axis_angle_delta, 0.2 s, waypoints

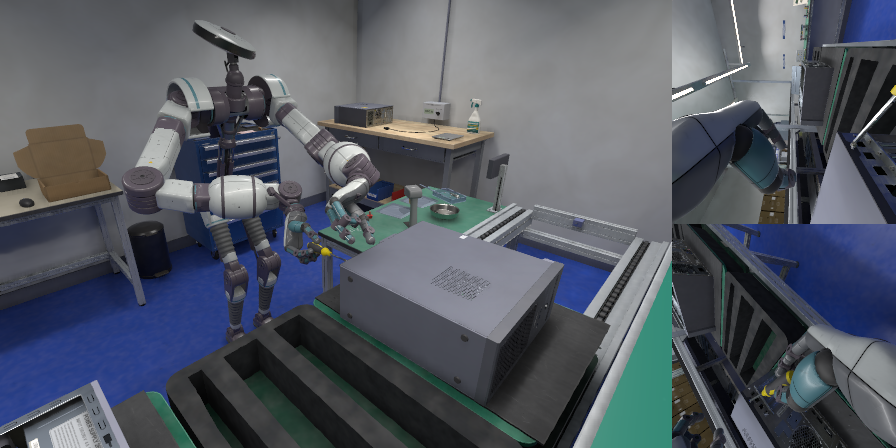R 840 -223 989, 99 -6 8, 4 -47 -88, 14, tips 21 40 153, 34 73 154, 9 75 154. L 1054 -261 1109, 83 -28 -48, 13 94 -33, 24, tips 21 -27 153, 22 -89 155, 9 -54 93. Base. Camera 1582 -840 1496, -66 63 -41, 69 72 -1

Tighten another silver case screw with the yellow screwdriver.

right position: 0.1 0.0 0.0; gripper: 0.1; thumb: 0.2 1.9 -0.6; index: -0.2 -1.2 -0.4; middle: 0.0 -0.7 -0.2
left position: 0.0 0.0 0.0; gripper: 2.4; thumb: 0.0 0.0 0.0; index: 0.0 0.0 0.0; middle: 0.0 0.0 0.0
base: 0.0 0.0 0.0
